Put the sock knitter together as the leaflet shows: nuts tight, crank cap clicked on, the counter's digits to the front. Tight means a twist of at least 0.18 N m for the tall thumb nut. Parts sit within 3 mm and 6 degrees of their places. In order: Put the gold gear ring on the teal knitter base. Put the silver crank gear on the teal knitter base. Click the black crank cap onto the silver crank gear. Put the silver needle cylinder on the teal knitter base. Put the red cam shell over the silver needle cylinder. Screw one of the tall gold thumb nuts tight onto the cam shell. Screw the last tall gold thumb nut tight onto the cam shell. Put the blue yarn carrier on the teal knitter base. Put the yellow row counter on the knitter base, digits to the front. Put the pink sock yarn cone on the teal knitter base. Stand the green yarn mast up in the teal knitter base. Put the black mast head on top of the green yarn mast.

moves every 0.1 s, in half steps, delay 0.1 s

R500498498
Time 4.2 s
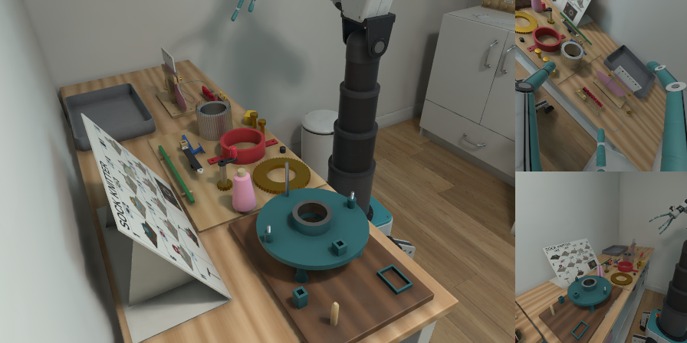C536 R473580603449567446427500569175t500404700i583548700m417548700e581586641

B500503501
B499511503
B497521505
B496533508
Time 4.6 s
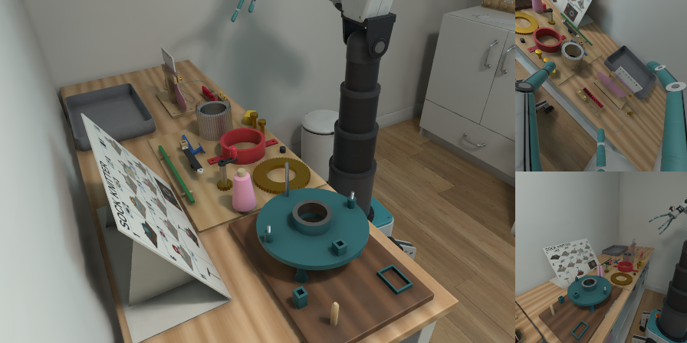C536 R474581600449567445427500568175t500404700i583548700m417548700e582586637

B495543511
B494551514
B492557516
B492563517
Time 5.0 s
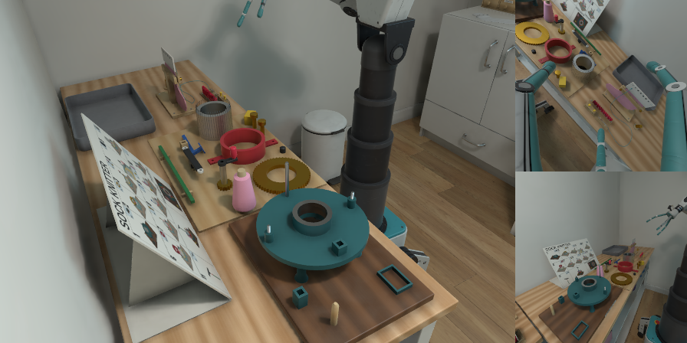C536 R482580577451567444424500565175t500404700i583548700m417548700e589586619

B492566517
B491568518
B491568518
B491567518
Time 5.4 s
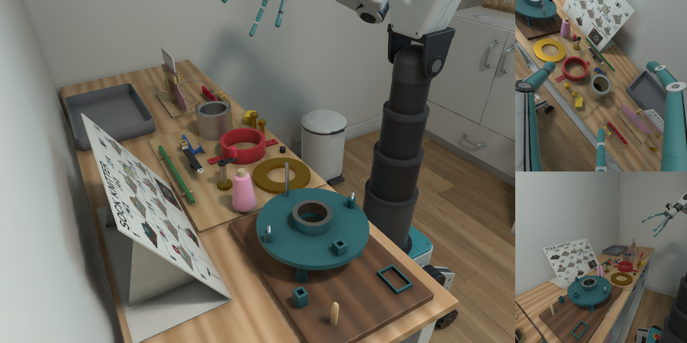C536 R495580547454567441421500561175t500404700i583548700m417548700e599586595

B492563517
R498500500 B492558516
B493552514
B495544511
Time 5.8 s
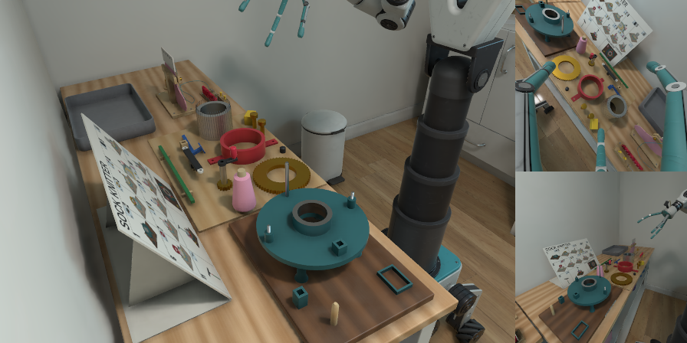C536 R507580521457567439418500557175t500404700i583548700m417548700e609586575

B496534509
B497523506
B498513504
hold
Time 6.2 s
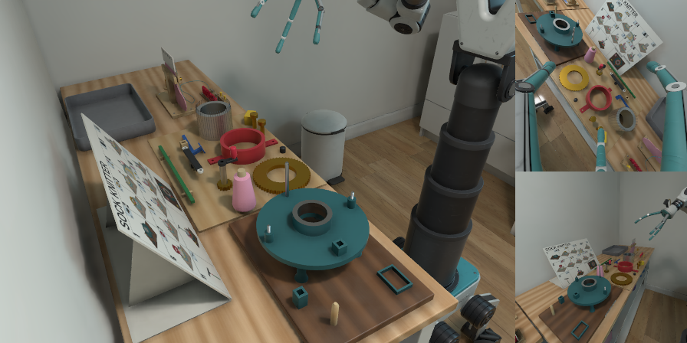C536 R513580510458567438417499556175t500404700i583548700m417548700e613586566

hold
hold
hold
hold
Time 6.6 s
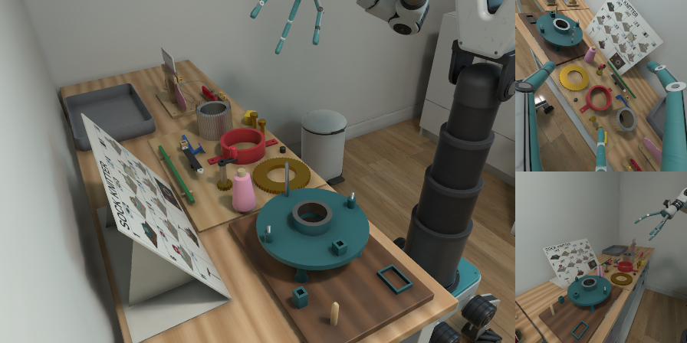C536 R512581512459567438417500556175t500404700i583548700m417548700e613586566

hold
R503500493
R501508496e500508500
R500520498e499520502
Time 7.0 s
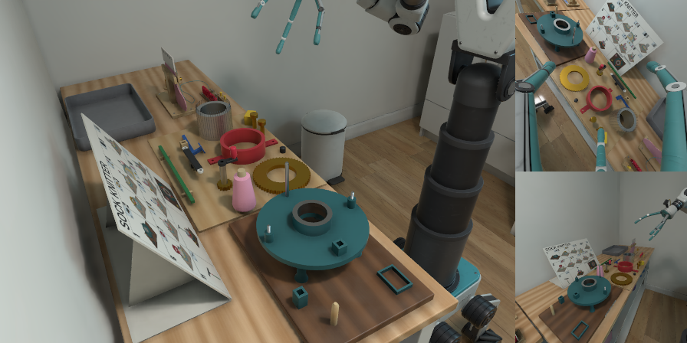C536 R513581510458567438417500556175t500404700i583548700m417548700e613586565

R500532498e499534502
R500544498e500544502
R500556498e503550497
R500564498e507554494
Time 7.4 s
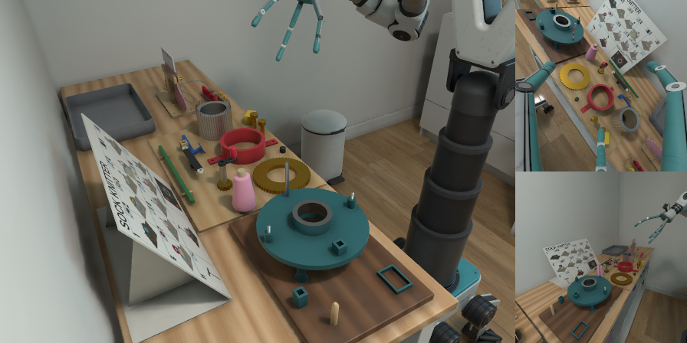C536 R513588511458567438417500555175t500404700i583548700m417548700e614593566

R500560498e505554495
R501554498e501552498
R501554498e500552498
R501554498e500552498
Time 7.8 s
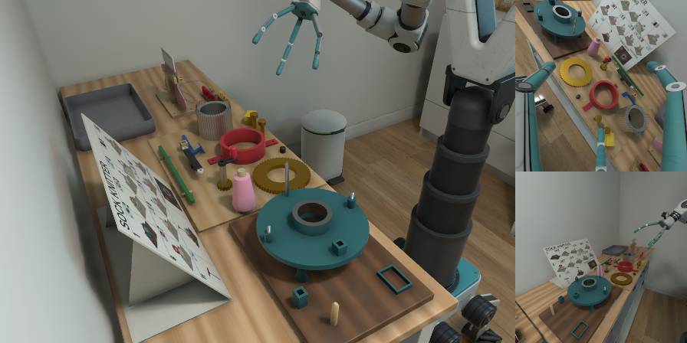C536 R513599511459567438417500555175t500404700i583548700m417548700e615602565

R500554498e500552498
R499554496e500552498
R499554496e500552498
R500554498e499552496
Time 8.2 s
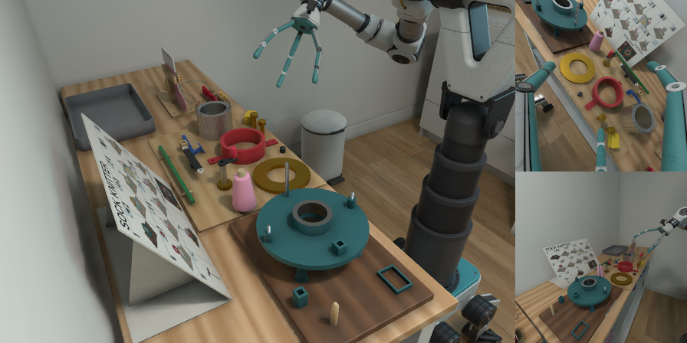C536 R513609511459567438417500555175t500404700i583548700m417548700e615611564

R500552498e499552496
R501556498e501552494
R501556498e501552494
R501558498e502552491
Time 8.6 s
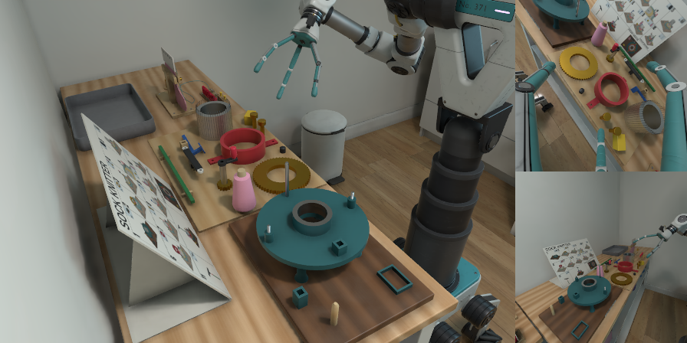C536 R513618511459567438417500556175t500404700i583548700m417548700e616620563

R500556498e500552492
R500554498e500552492
R501550498e498550492
R501544498e497548495
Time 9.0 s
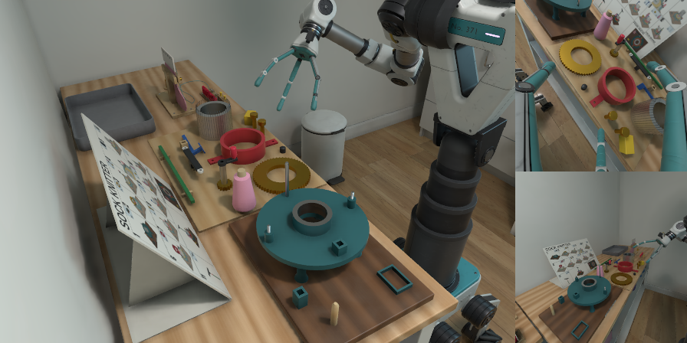C536 R512628511458567438417500556175t500404700i583548700m417548700e616630562

R501534498e495540495
R501520498e495528495
hold
hold
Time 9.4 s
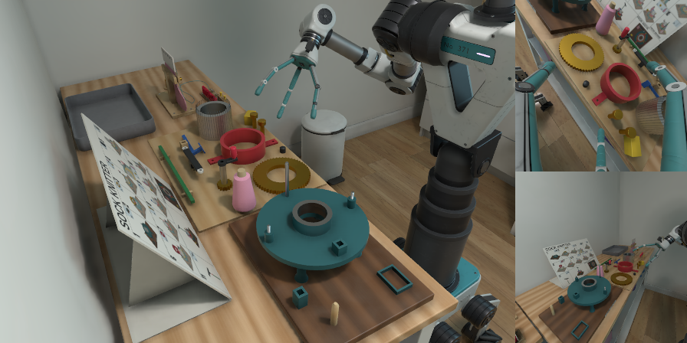C536 R512633511458567438417500556175t500404700i583548700m417548700e616635561

hold
hold
R502482500
R502462500
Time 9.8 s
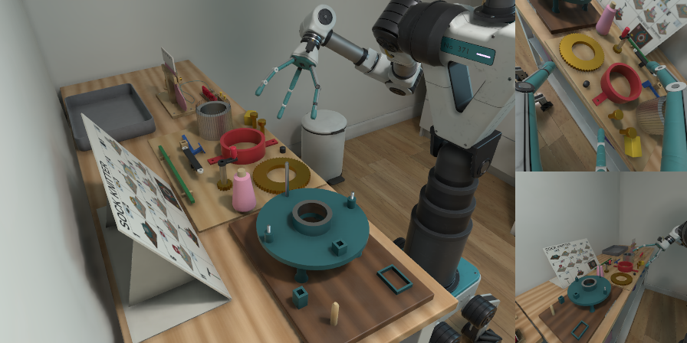C536 R512632511458567438417500556175t500404700i583548700m417548700e616635561

R501436498
R501420498
R501412498
R501416498
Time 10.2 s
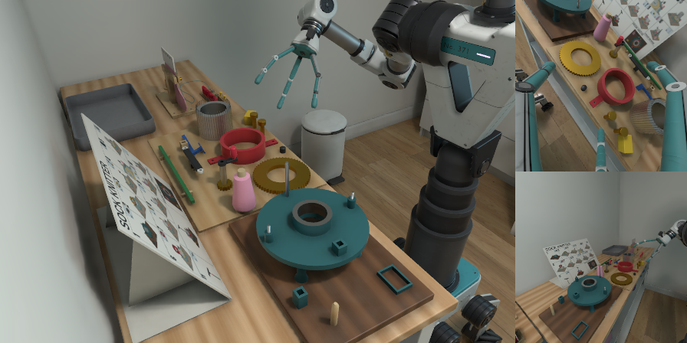C536 R513620511458567438417500556175t500404700i583548700m417548700e609630568

R500432498
R500448498
R502470500
R501484498
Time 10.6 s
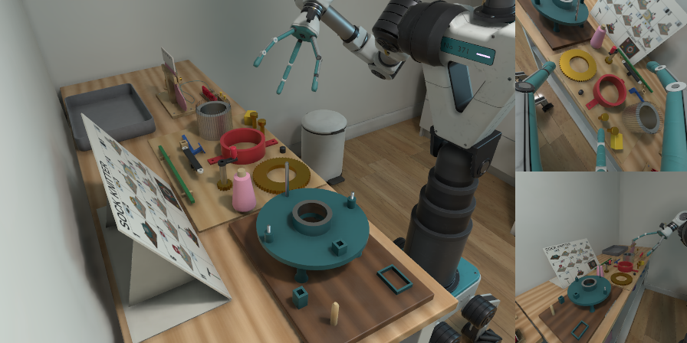C536 R512610511459567438417500556175t500404700i583548700m417548700e603625573

R501494498
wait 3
R501498498
R500498492498500499500
R499498486495498497500
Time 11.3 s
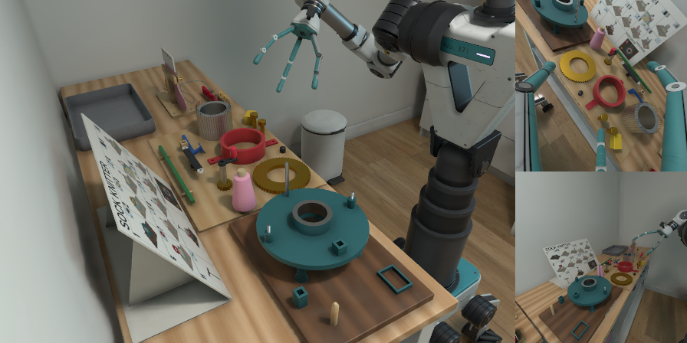C536 R512610510458567438417500556175t500404700i583548700m417548700e603624574

R494498477493498496500
R493498471491498496500
R491496461488498495500
R489494453486496491500e469512501
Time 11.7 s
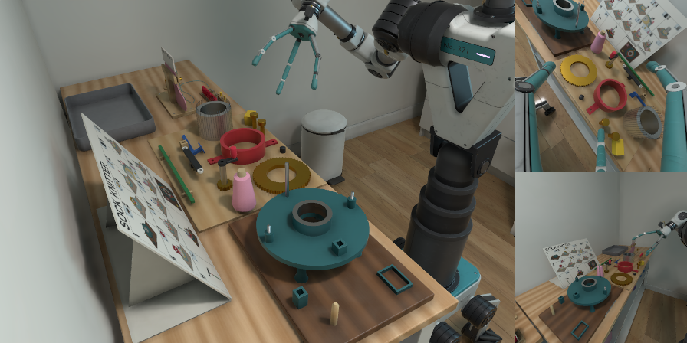C536 R511610507461565435416504555175t500404700i583548700m417548700e600625574

R489494445483496490500e461512499
R487494437480496486500e454512499
R490492431480494484500e452514499
R492490424479494482500e446510498
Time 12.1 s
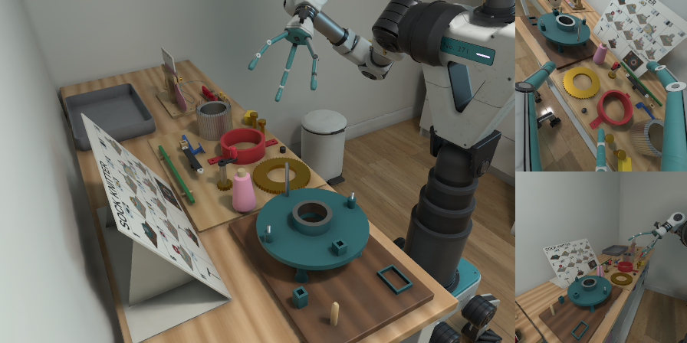C536 R510609497467560428416516552175t500404700i583548700m417548700e592626574

R493488417477492481500e444510497
R497488410478492476500e437508496
R501486407477492473500e433506495
R506486404479490470500e428506492
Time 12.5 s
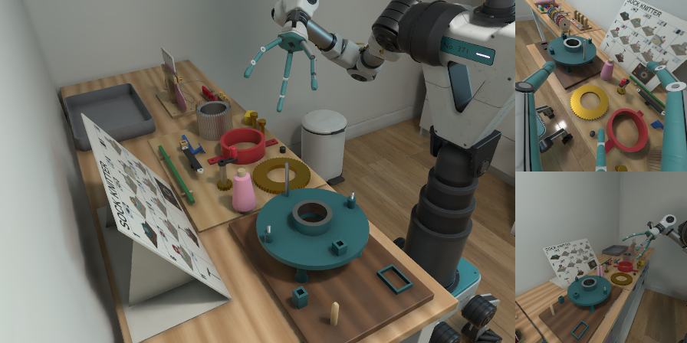C536 R509607482478554419417533545175t500404700i583548700m417548700e581627574

R512486403480488470500e428506490
R516486402483486471500e425506487
R522486402485484473500e422506482
R527488407488482476500e422508475
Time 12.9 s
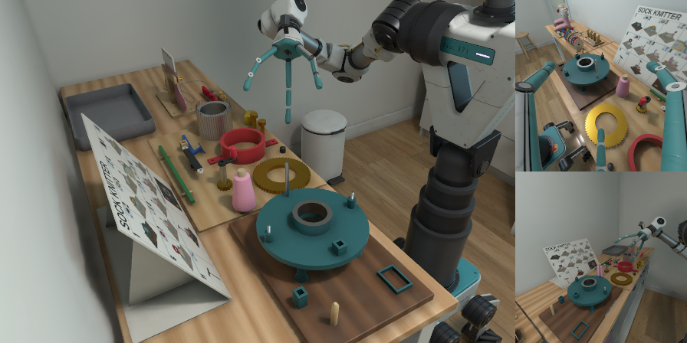C536 R512604465493547412422552534175t500404700i583548700m417548700e567627572

R531488413492478483500e421510470
R531490423496474493500e420510466
R533490431498472500500e421508461
R532492437499470506500e425508460
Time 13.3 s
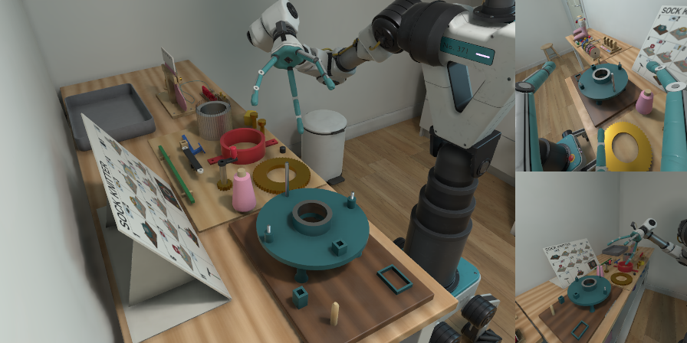C536 R517603450509544411423560521175t500404700i583548700m417548700e552627567

R532492443501468512500e426504458
R531492447503468514500e426500456
R532494451504468518500e426494456
R533496455507468519500e428490457
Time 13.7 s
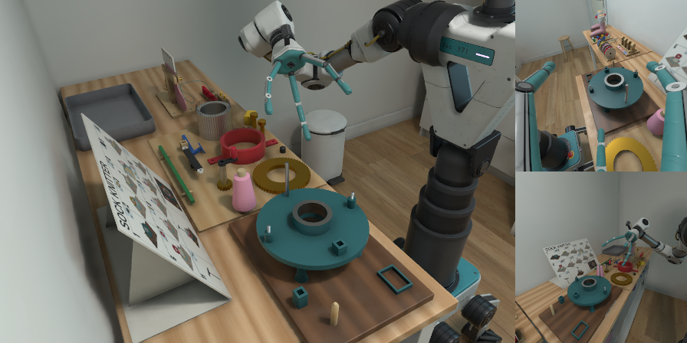C536 R523602440523546414417555507175t500404700i583548700m417548700e538626560

R533498457507468519500e429484459
R530498462509470520500e431476459
R529500466511470520500
R526502471511470522500
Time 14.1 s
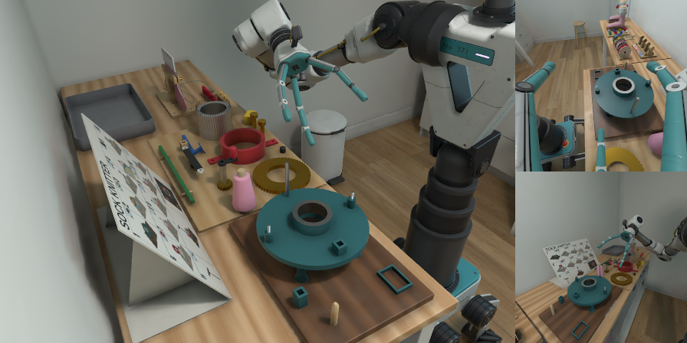C536 R529602434533553422411545493175t500404700i583548700m417548700e525622552

R523506476514470523500
R520508481514472523500e444454470
R515508486516474523500e447446478
R512510491516476523500e453440482
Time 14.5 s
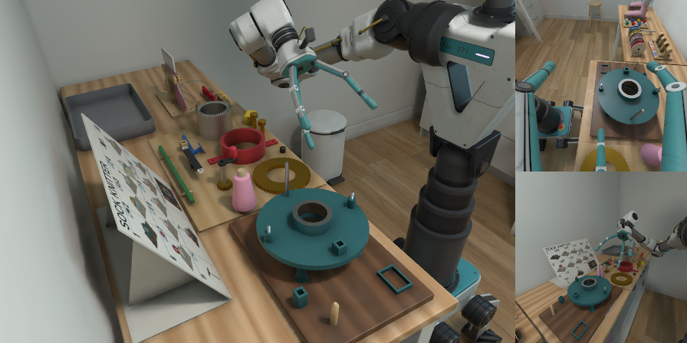C536 R533605431538564433408534480175t500404700i583548700m417548700e514614546

R507510494518478524500e455438484
R502512500518480524500e462434488
R497512505520480524500e467432491
R494510508520482522500e472432496
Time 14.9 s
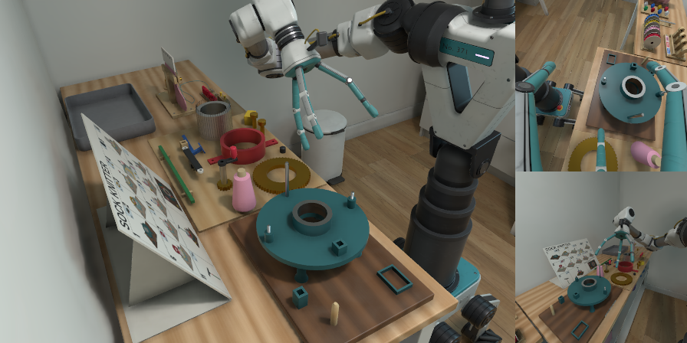C536 R533608431536576445407523471175t500404700i583548700m417548700e506603542

R489510513520484522500e477430499
R483510516520486522500e482430502
R480508521520488522500e487432505
R479506524520490522500e491432506
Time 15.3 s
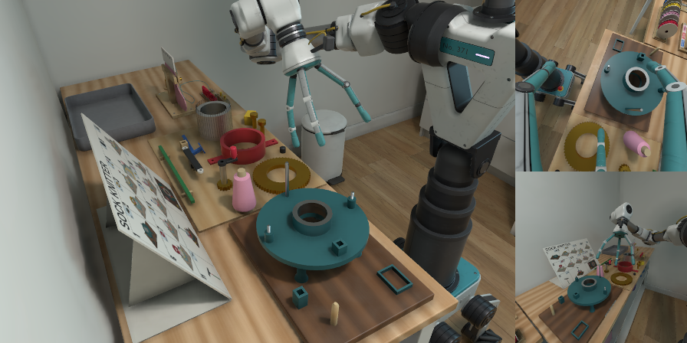C536 R530611434530586458408515464175t500404700i583548700m417548700e501591541

R477506526521492520500e494434510
R474504529521494518500e498434511
R472502529519494518500e501440514
R471500532518496516500e505446519
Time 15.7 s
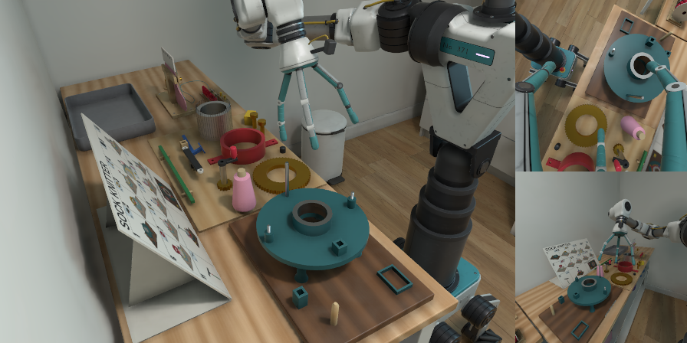C536 R525612440522593470408509461175t500404700i583548700m417548700e500580541

R472498531518496516500e506446515
R473496533518498514500e509452519
R473496533515498513500e513454520
R473496535515500511500e515458521
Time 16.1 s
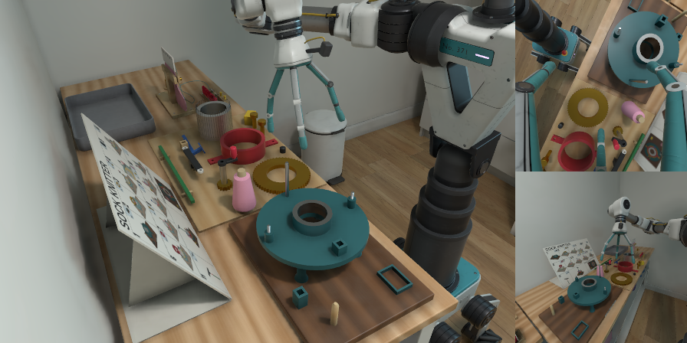C536 R519613446513597481409505460175t500404700i583548700m417548700e501571543

R475494533515500511500e512462518
R477492532515500511500e513464520
R479492532513500509500e515468519
R478492530510502508500e517472521
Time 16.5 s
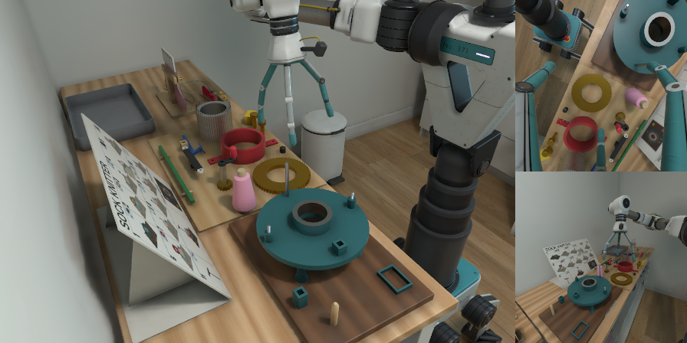C536 R514612452508599489409502460175t500404700i583548700m417548700e503564545

R482492529510502508500e514476517
R484492528510502506500e515480519
R486494526510502506500e512482518
R487492522507502504500e514488517
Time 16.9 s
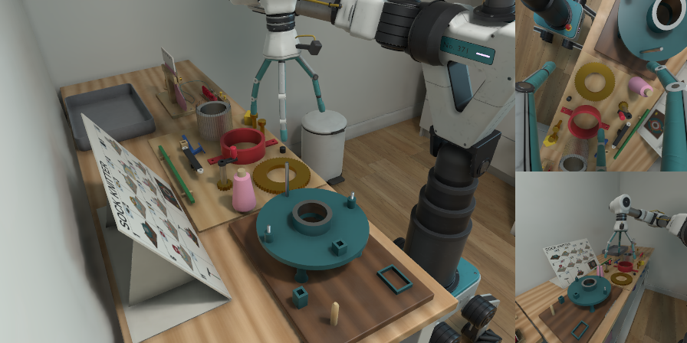C536 R510612458504600495408501461175t500404700i583548700m417548700e505560548

R491492521507502504500e512490516
R492492516e511494512
R493494514505500503500e511492512
R496496511505500503500
